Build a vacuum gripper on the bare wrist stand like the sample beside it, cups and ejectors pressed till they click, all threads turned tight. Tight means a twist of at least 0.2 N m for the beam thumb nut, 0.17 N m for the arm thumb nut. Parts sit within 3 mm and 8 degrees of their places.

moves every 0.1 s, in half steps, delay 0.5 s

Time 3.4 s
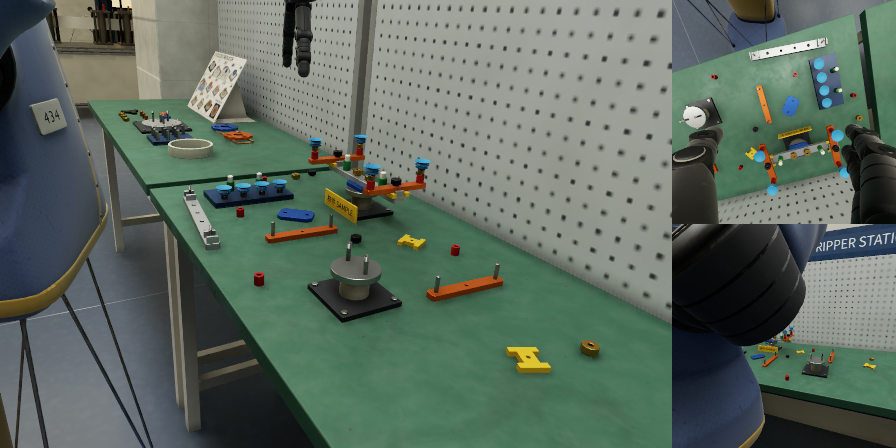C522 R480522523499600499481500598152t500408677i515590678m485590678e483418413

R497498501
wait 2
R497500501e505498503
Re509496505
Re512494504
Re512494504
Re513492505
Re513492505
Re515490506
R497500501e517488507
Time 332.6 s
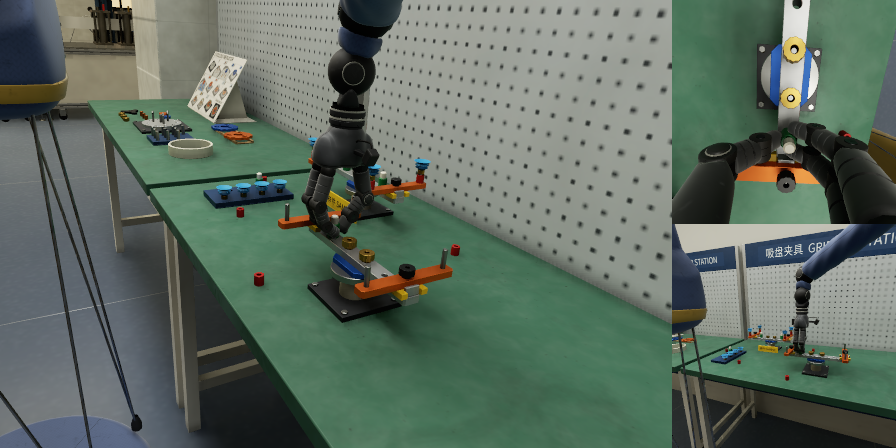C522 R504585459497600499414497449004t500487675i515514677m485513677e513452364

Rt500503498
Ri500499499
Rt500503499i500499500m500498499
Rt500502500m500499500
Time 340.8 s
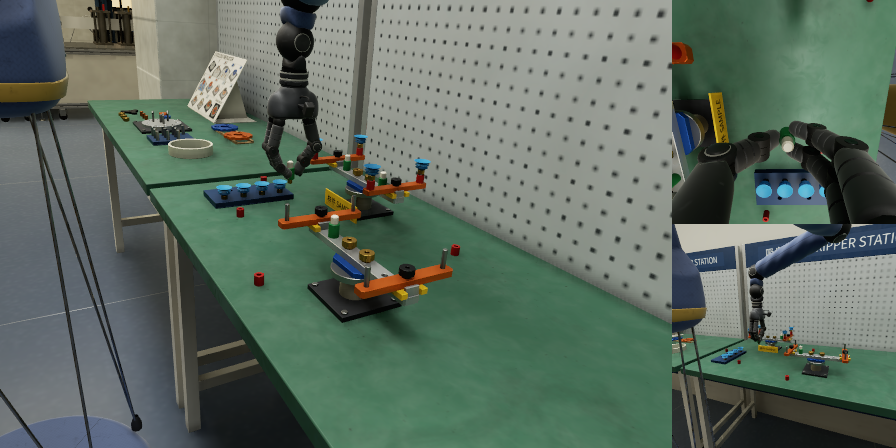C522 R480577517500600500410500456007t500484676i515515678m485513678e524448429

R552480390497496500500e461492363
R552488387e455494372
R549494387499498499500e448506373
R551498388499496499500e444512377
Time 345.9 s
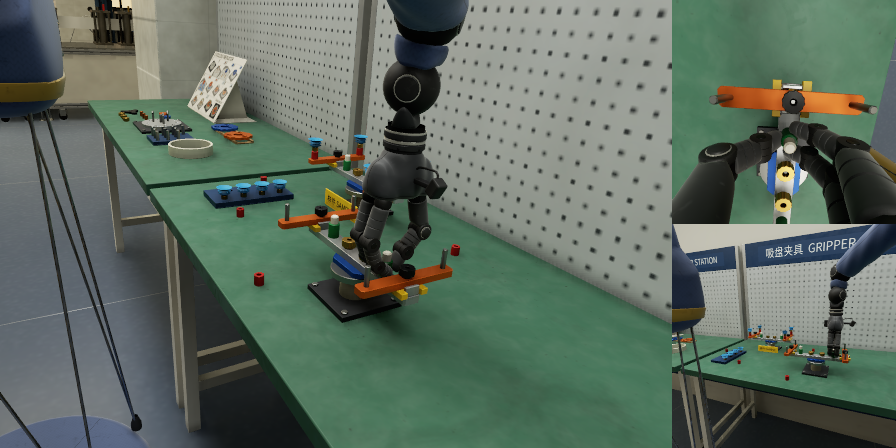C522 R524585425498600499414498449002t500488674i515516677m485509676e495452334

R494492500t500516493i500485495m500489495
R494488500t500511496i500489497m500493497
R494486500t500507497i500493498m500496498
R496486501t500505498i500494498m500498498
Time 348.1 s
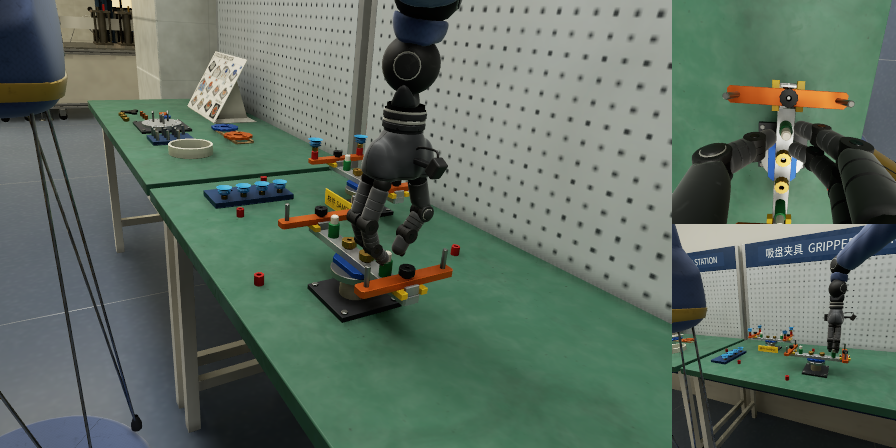C522 R523577425499600500413499450021t500478676i515523679m485519678e493449331

R401542544501528501500e534520548
R403542543501528501500
R410540539501526501500
R420534535501522501500
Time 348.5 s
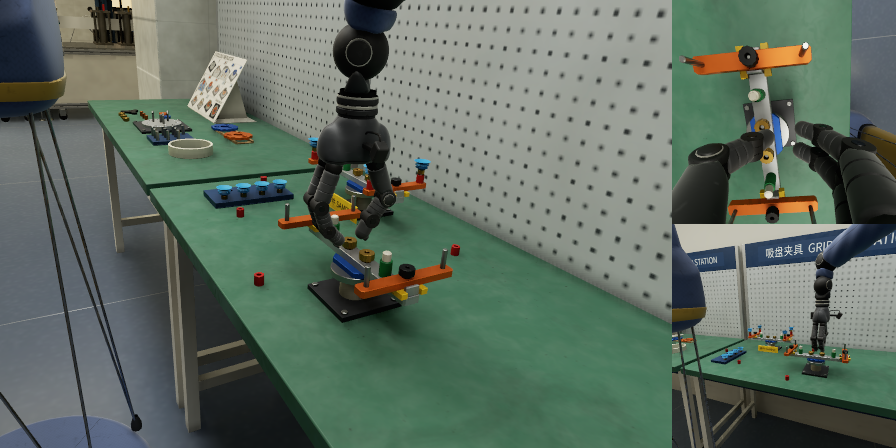C522 R505577433500600500406500466025t500476677i515523678m485523678e495450334

R436528528501516501500
R451522521500512500500
R473518512500508500500e509514519
R490516504e500510497
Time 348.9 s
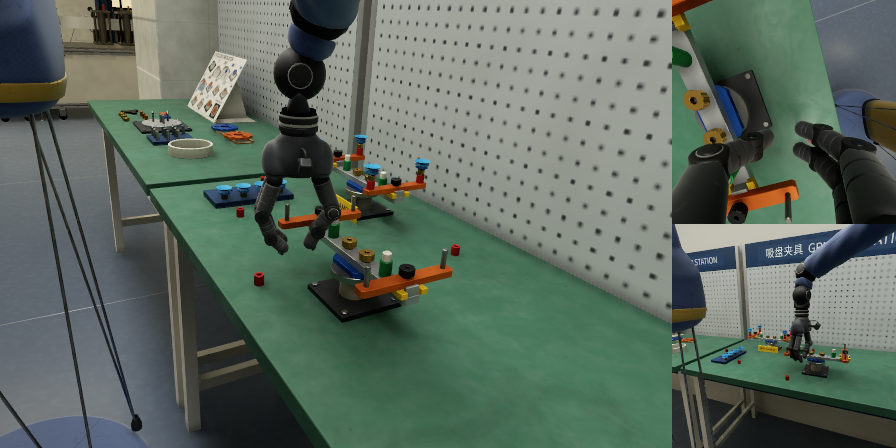C522 R485586442501600499401501487025t500476677i515523678m485523678e504453347

R497512500e496506490
R497508500
hold
R497500503
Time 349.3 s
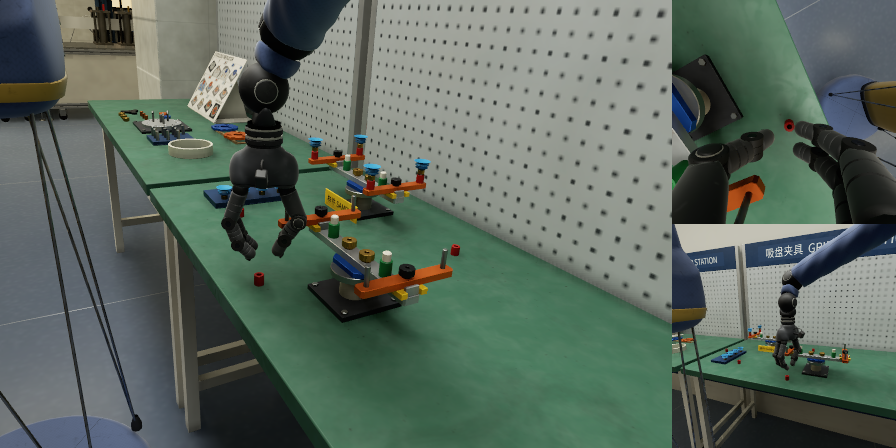C522 R472593448501600499400501498025t500476677i515523678m485523678e511460359

hold
hold
hold
R497514500e491526479
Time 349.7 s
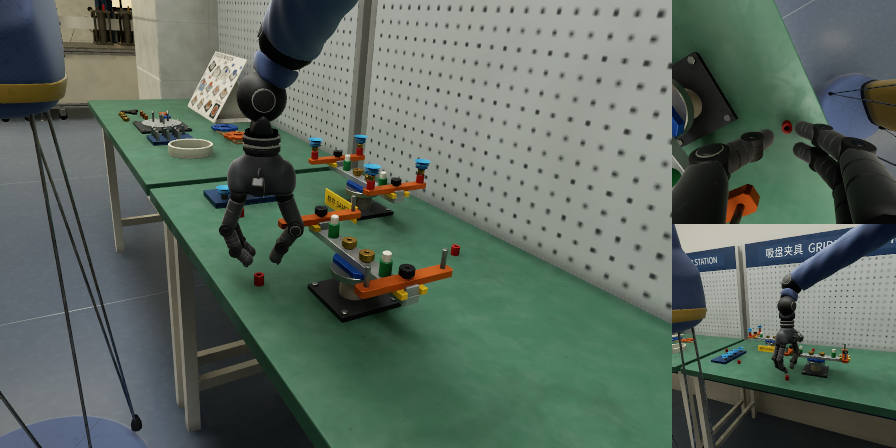C522 R472596448500600499400500499025t500476677i515523678m485523678e512461361

R496530498e486546474
R496538498e489544480
R497534500e495526491
R497524500
R496514501
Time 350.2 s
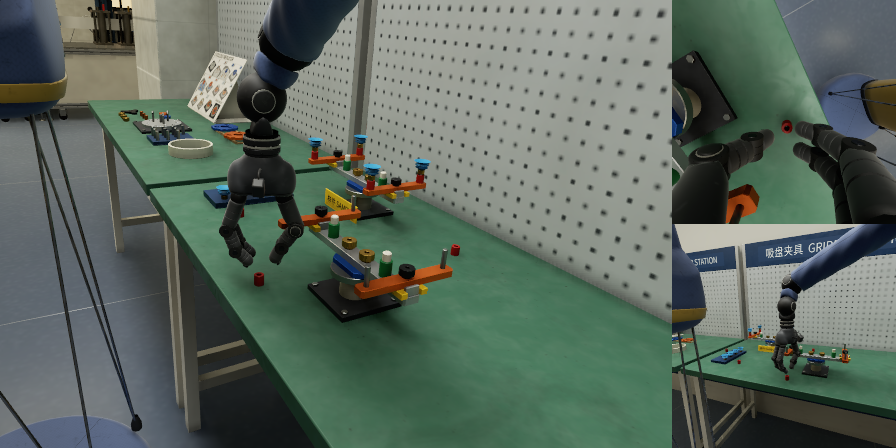C522 R472596448500600500400500499025t500476677i515523678m485523678e512461361

R496508501
hold
hold
hold
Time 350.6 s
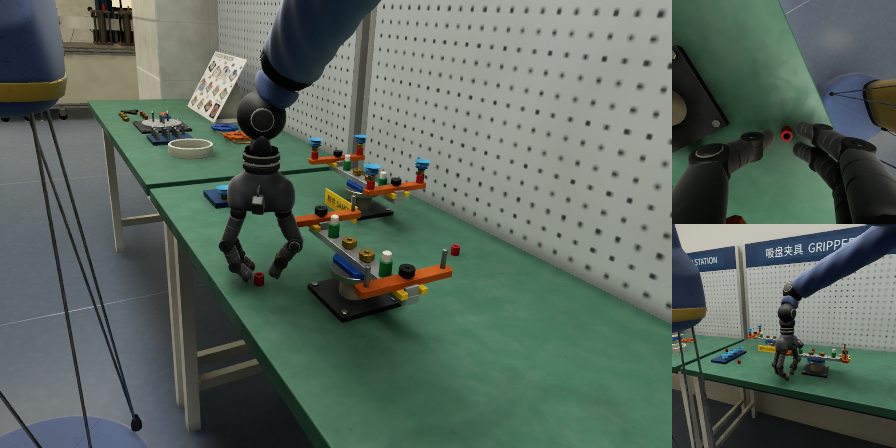C522 R472604448500600499400500499025t500476677i515523678m485523678e510470360

R499498501t500505500i500495500m500495500
hold
Rt500505500i500495500
R497498500t500505500i500495500m500495500
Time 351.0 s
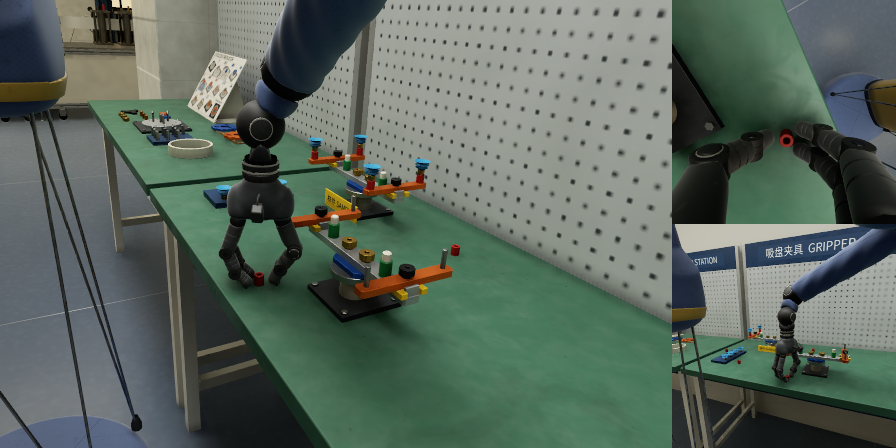C522 R472606448500600500400500499025t500476677i515523678m485523678e510471360

Rt500505500i500495500
Rt500505500i500495500m500495500
Rt500505500i500495500m500495500
Rt500500499i500499500m500495500
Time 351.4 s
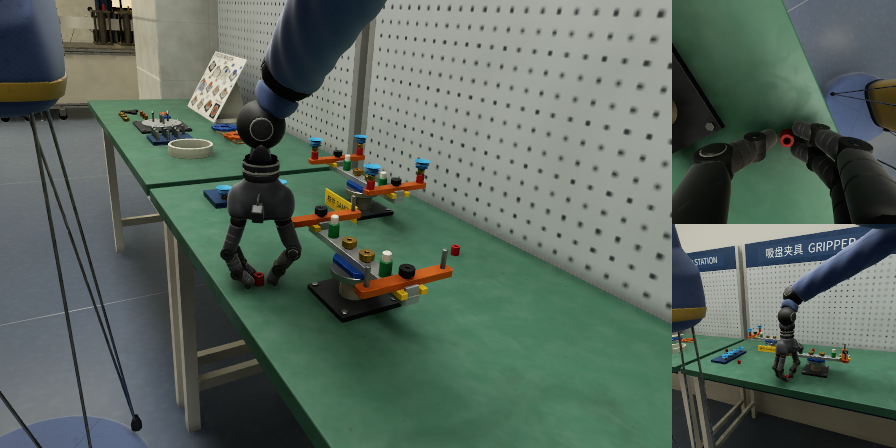C522 R472606448500600500400500499017t500480677i515519678m485519678e510471360

Rt500503498i500498498m500499499
Rt500506497i500496498m500498498
Rt500510497i500494498m500496498
Rt500508497
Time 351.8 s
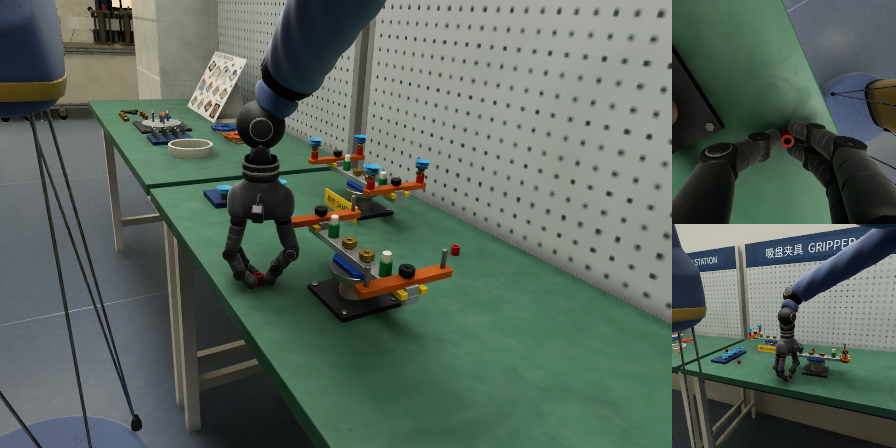C522 R472606448500600500400500499007t500485677i515515679m485515678e510471360

Rm500495498
Ri500493498
hold
hold
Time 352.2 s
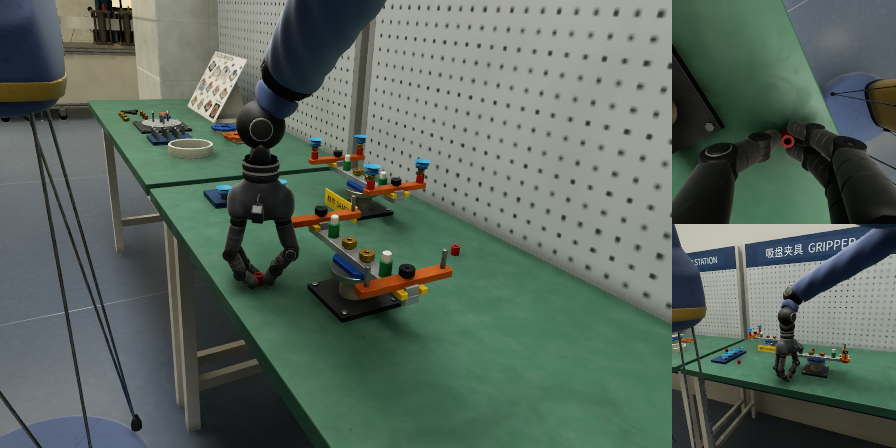C522 R472606448500600500400500499005t500486676i515514678m485514678e510471360

R497474503
R497446503500498500500
R503420506500494500500
R505404511500490500500e496446484
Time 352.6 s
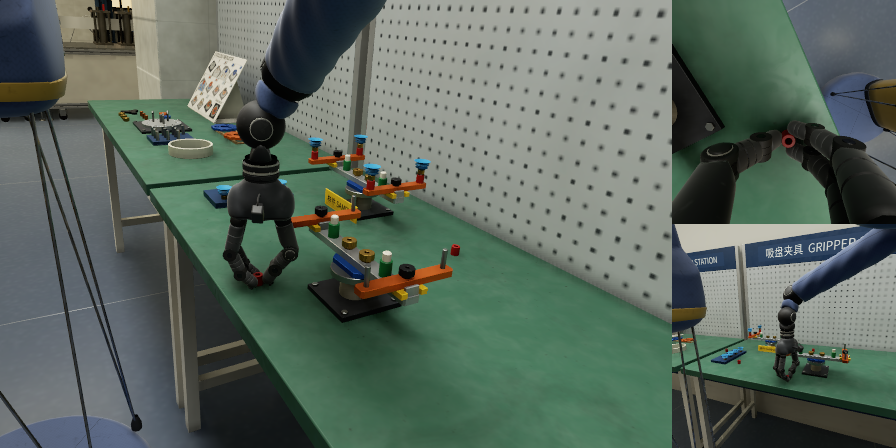C522 R472606448500600500400500499004t500487676i515514678m485514678e510471360

R508390514500484500500e500430489
R512382522500478500500
R522396532497464500500i500497498m500493498
R533416540497452500500
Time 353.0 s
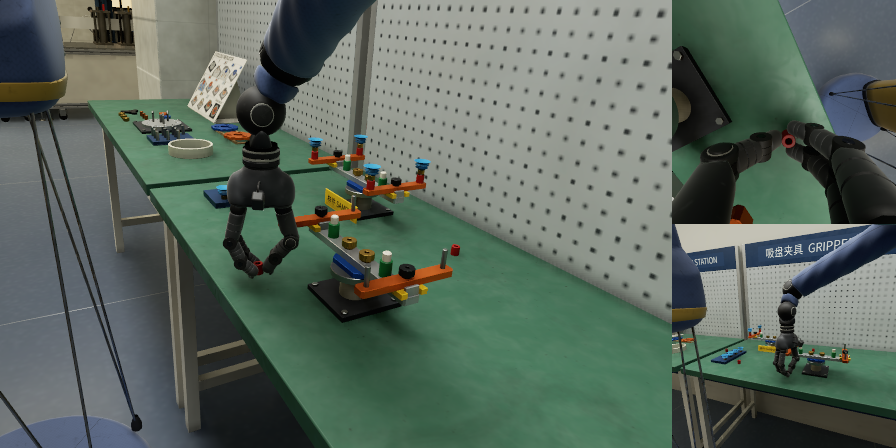C522 R472599448500600500400500498004t500487676i515513678m485514678e510468359

R538444546497448500500
R532468542499452501500e511474526
R518494524500472500500
R504510507
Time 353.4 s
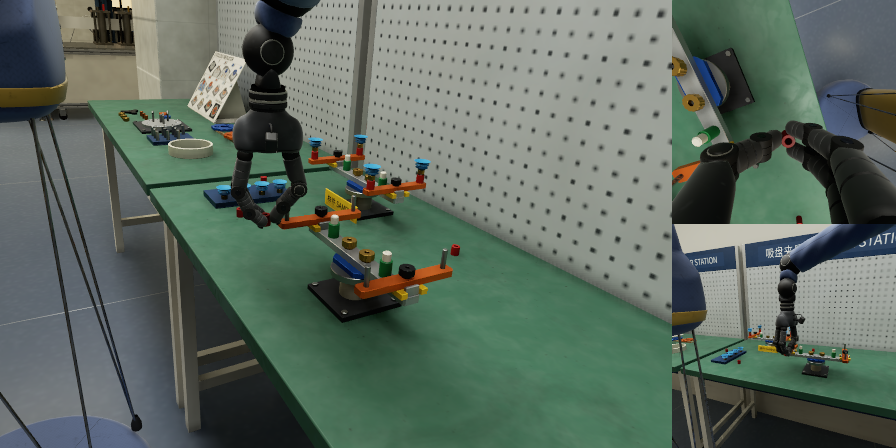C522 R475575451501600501401501483003t500487676i515511678m485514678e510455357

R497514500
R497508500
hold
R496500501
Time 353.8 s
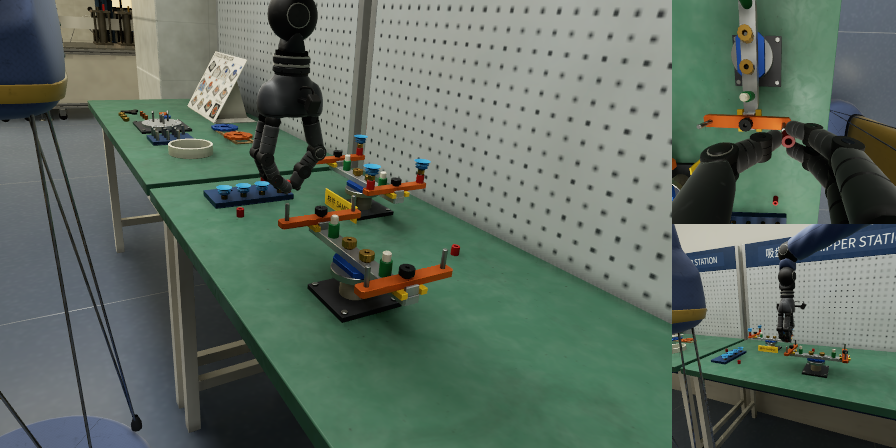C522 R483565460500600500413500450003t500487676i515511677m485514678e512446363

hold
hold
hold
hold
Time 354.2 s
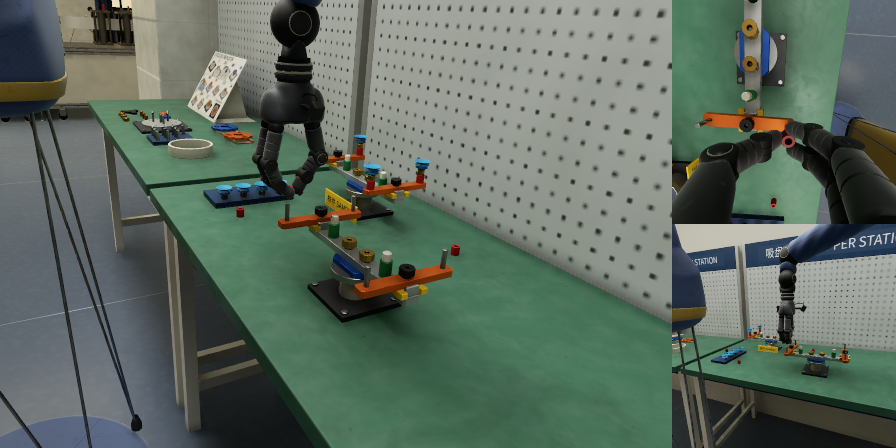C522 R483568460500600500414500449003t500487676i515511677m485514678e513447364

hold
R498502504498500507500
R500508506497500514500
R500508506497500511500
R499506501
R497508500t500506498i500498500m500492497
R497514500
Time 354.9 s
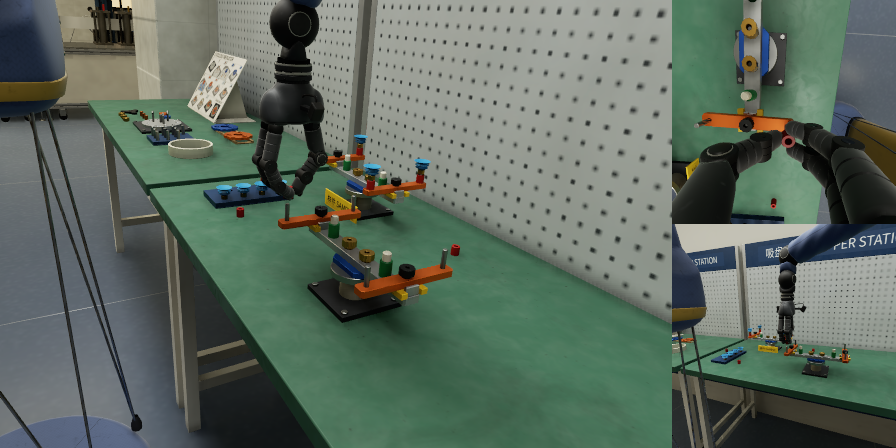C522 R483569460500600500414500449003t500487676i515511677m485514678e513447364

R497522500
R497528500
R497528503
R497524503
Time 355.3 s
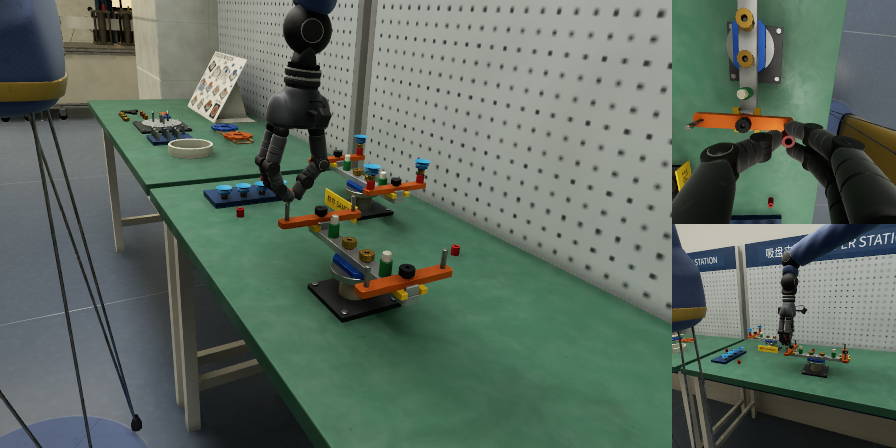C522 R483571461493600498414493449003t500487676i515511677m485514678e513448365

R497516500
R497508500
hold
hold
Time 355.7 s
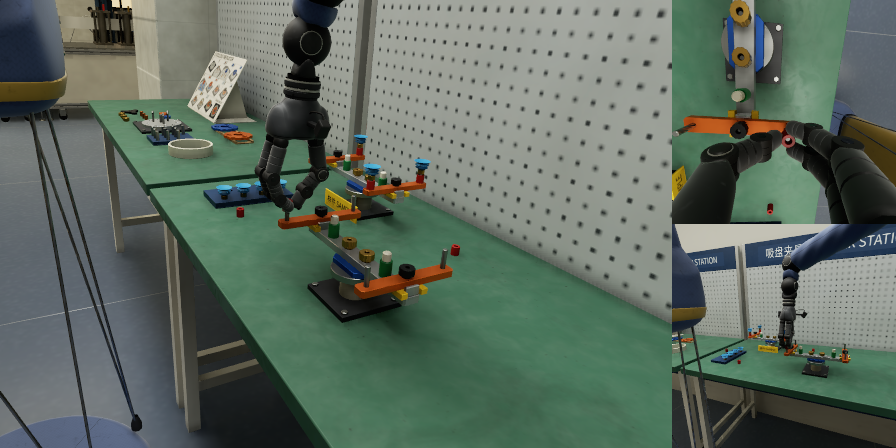C522 R483576461493600498414493449003t500487676i515512678m485514678e514452365

Rt500503499i500499499m500496498
Rt500501500i500500501m500500501
Rt500498500i500502500m500501500
R497494500t500497500i500503500m500502500
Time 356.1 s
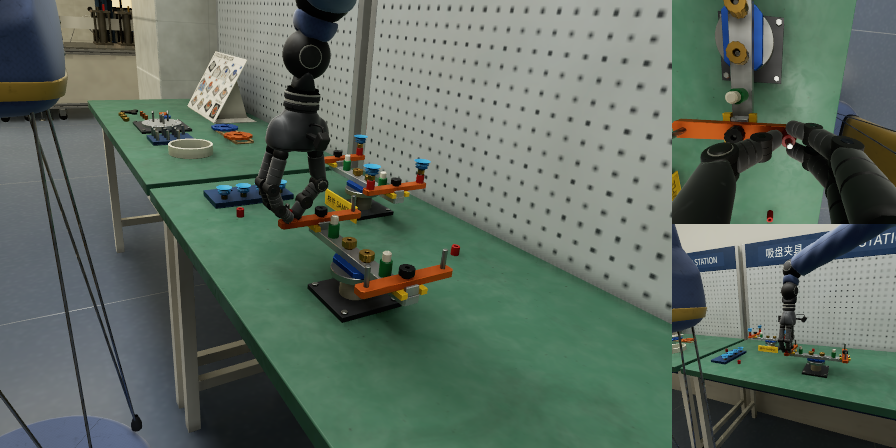C522 R483580461493600499414493449003t500487676i515512678m485514678e514454366

R497472500500500497500t500495500i500504500m500503499e496480490
R501450504502500496500t500491500i500510500m500508499
R531446515502500493500t500492500i500509500m500509500
R563456526502500493500m500507500
